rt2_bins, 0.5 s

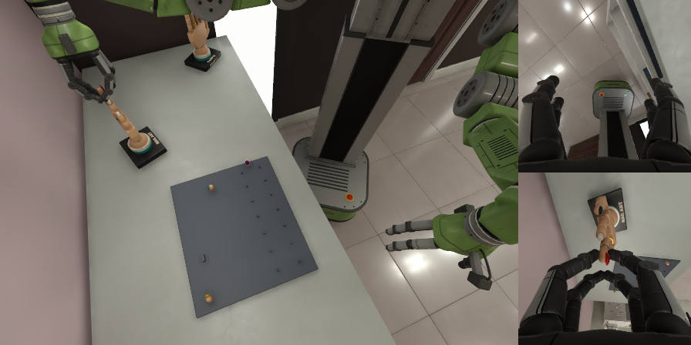R 416 -695 237, 26 14 -95, -64 77 -7, 9, tips 19 -13 146, 18 11 146, -18 4 146, -18 -6 146. L 561 106 102, 0 0 -100, 0 -100 0, 126, tips 18 74 147, 18 -74 147, -18 -74 147, -18 74 147. Base. Camera 752 -218 638, -47 -13 -87, -24 97 -1

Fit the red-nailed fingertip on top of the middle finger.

0 128 129 124 128 128 128 255 128 128 128 128 128 128 128 128 128 128 128 128 128 128 128 128 128 128 0 128 128 128 128 128 128 128 128 128 128 128 128 128 128 128
